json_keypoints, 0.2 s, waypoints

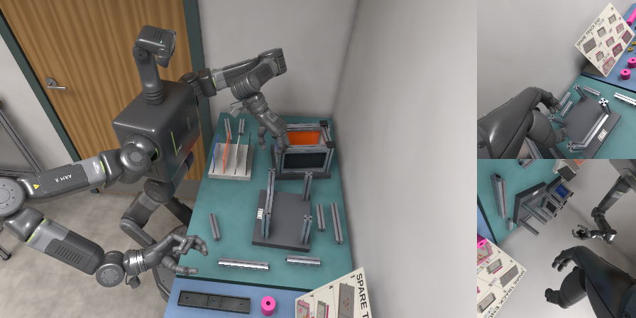R 299 -400 1130, 100 -4 0, 4 100 -1, 43, tips 15 17 124, 24 75 125, 6 76 125, -10 40 66, -22 39 59. L 393 -1 1206, 0 -4 -100, -98 20 -1, 37, tips 15 -21 124, 24 -72 126, 6 -73 125, -10 -40 66, -21 -39 60. Base. Camera 550 -736 1904, -25 67 -70, 95 32 -3
{"right": {"points": [179.1, -395.4, 1130.3, 297.9, -431.5, 1130.6, 300.2, -368.2, 1129.7], "thumb": [15.2, 17.5, 124.3], "index": [24.1, 75.4, 125.3], "middle": [6.0, 76.2, 125.5], "ring": [-9.8, 40.0, 66.3], "little": [-21.6, 39.2, 59.1]}, "left": {"points": [392.5, 3.0, 1325.6, 365.3, 4.4, 1205.3, 420.9, -6.9, 1206.0], "thumb": [15.1, -20.5, 124.4], "index": [24.0, -71.9, 125.8], "middle": [6.4, -72.5, 125.2], "ring": [-9.8, -39.9, 66.5], "little": [-21.1, -38.8, 59.7]}, "base": [0.0, 0.0, 0.000]}

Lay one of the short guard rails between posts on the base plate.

{"right": {"points": [179.9, -395.5, 1130.4, 298.6, -431.6, 1130.4, 301.0, -368.2, 1129.5], "thumb": [14.5, 17.1, 124.3], "ring": [-9.9, 40.0, 66.0], "little": [-21.4, 39.2, 59.1]}, "left": {"points": [438.1, 5.0, 1282.2, 408.7, 5.5, 1162.9, 461.0, -0.9, 1161.6], "thumb": [15.1, -21.5, 124.4], "index": [24.0, -70.9, 125.8], "middle": [6.4, -70.5, 125.2], "ring": [-9.8, -39.9, 65.5], "little": [-21.1, -39.8, 59.7]}}
